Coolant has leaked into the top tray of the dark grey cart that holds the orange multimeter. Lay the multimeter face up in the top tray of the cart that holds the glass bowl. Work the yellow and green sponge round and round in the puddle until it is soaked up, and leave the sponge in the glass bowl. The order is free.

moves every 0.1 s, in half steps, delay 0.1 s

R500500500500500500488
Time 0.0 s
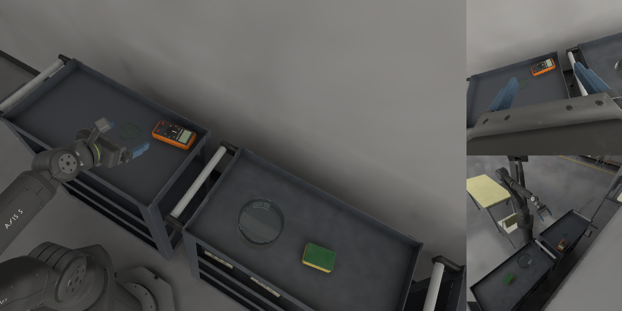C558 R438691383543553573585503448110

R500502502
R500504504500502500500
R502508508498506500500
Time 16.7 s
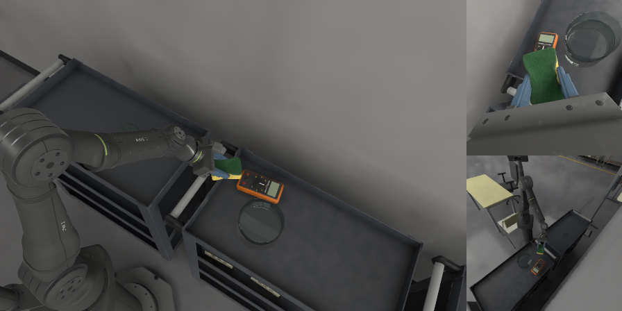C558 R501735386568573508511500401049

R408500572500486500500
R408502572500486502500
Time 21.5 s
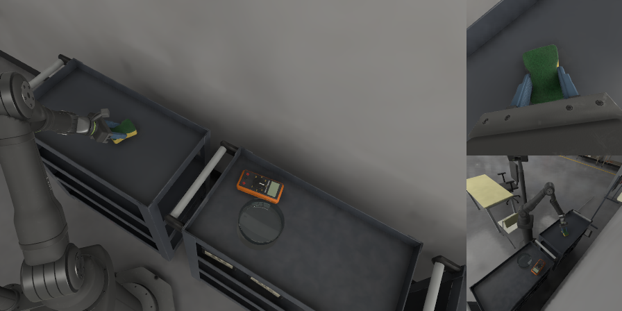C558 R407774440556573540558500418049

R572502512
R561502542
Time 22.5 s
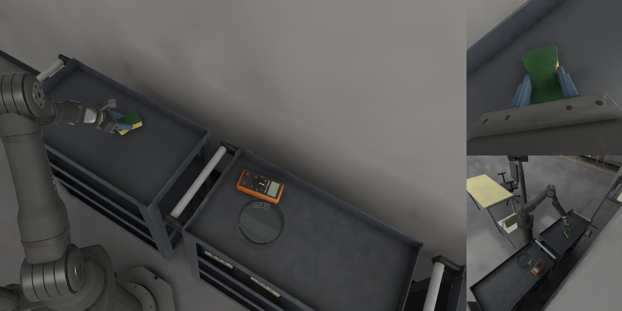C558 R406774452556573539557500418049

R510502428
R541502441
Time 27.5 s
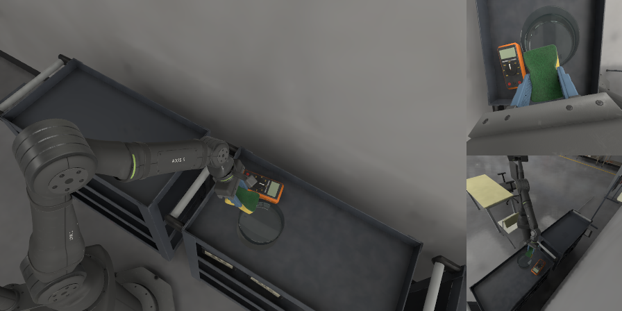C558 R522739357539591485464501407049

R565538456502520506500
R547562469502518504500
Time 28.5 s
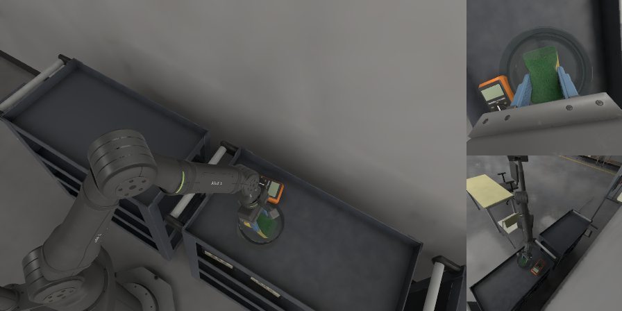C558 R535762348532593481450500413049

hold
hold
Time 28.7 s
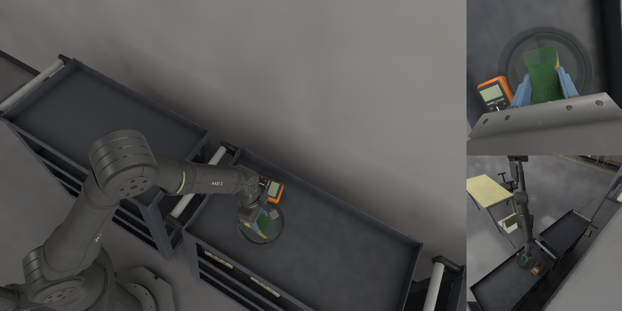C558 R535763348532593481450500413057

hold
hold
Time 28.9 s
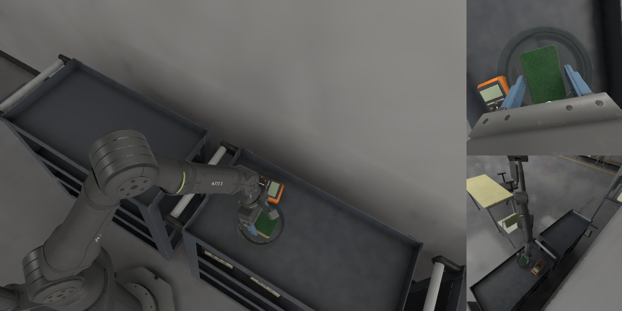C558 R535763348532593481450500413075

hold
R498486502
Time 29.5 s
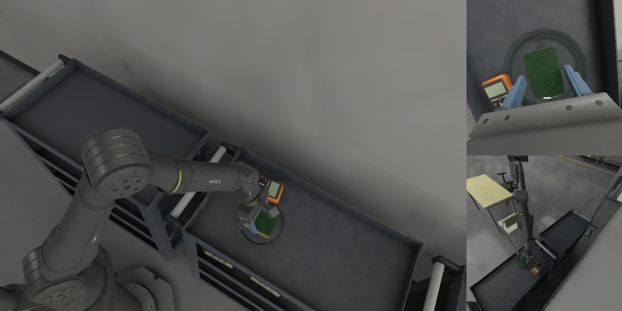C558 R534755348533593481450500413075

R484426510492500488500
R478432513489500480500
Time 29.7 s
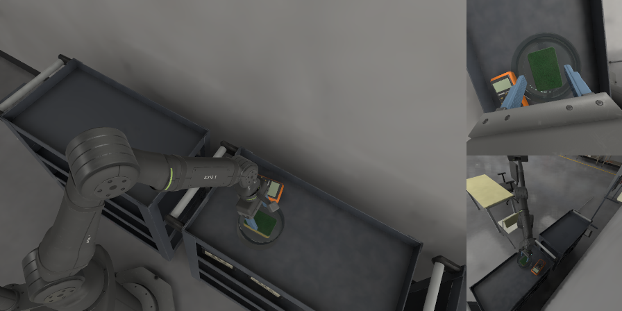C558 R532747349535591480450500413075

R476434513485500474500
R474438515483500472500
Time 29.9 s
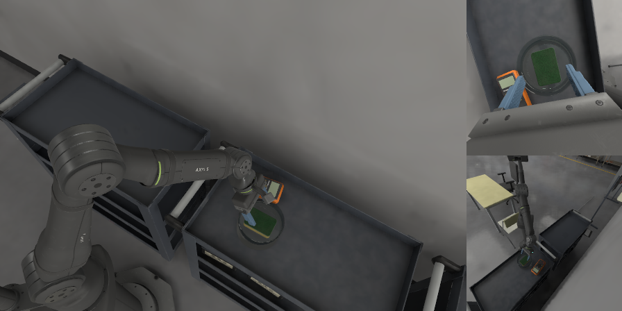C558 R530740350542587476450501413102

R476440515483500472500
R480454511487500478500
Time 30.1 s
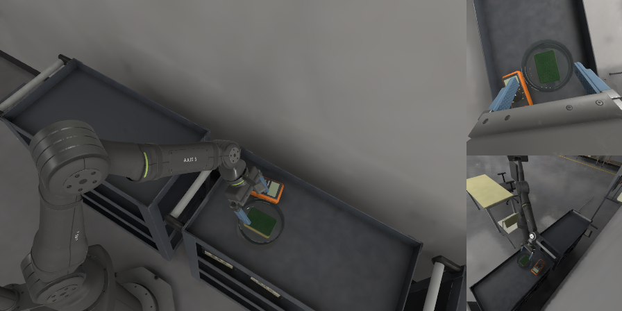C558 R527733352551581471450500413110

R486466510490500484500
R494482504494500492500
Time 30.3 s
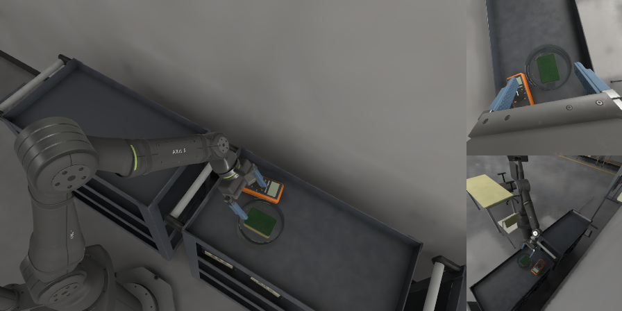C558 R525729353557575467450500413110

R498494502498500496500
hold
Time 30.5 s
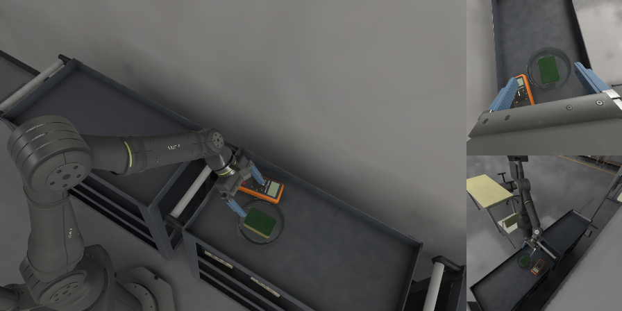C558 R525727353559573466450500413110

hold
hold
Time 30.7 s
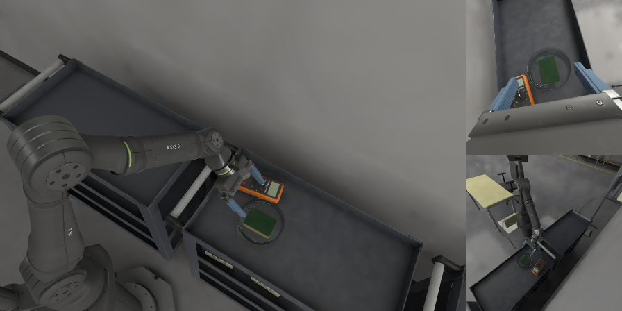C558 R525727353559573466450501413110

hold
hold
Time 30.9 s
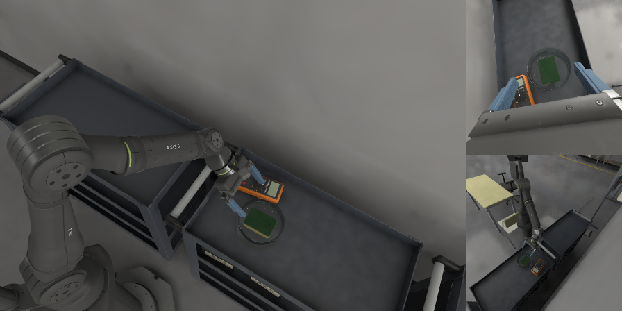C558 R525727353559573466450501413110

hold
hold
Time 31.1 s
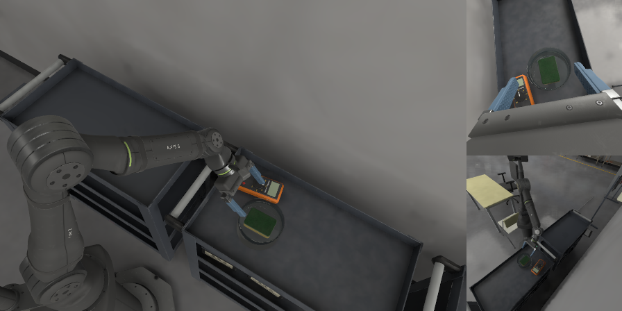C558 R525727353559573466450500413110

hold
hold
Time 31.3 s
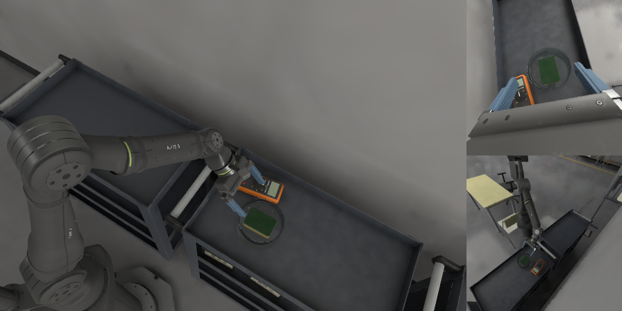C558 R525727353559573466450500413110

hold
hold
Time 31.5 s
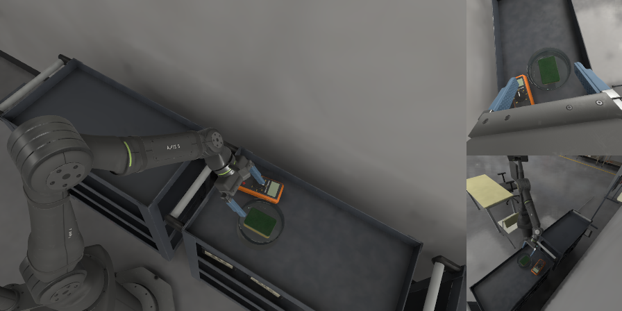C558 R525727353559573466450500413110

hold
hold
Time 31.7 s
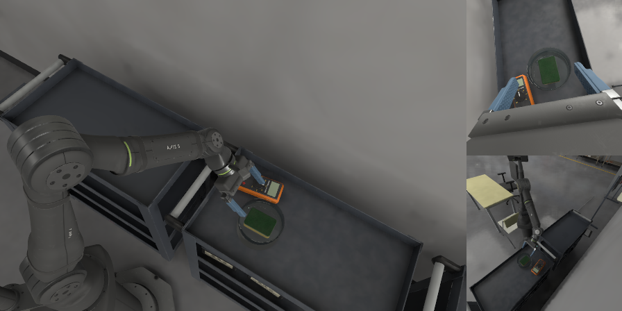C558 R525727353559573466450500413110

hold
hold
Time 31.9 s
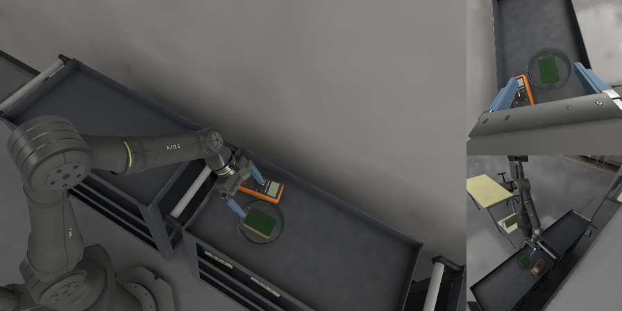C558 R525727353559573466450500413110

done
